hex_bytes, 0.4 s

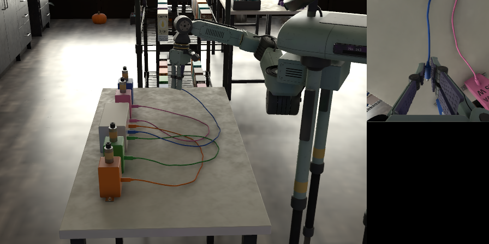R -20 698 1981, -8 99 -10, -55 -13 -83, 11. Base. Camera 793, 0 40 92, 100 0 0

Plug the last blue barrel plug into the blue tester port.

5788F583077288448EFF2800800800
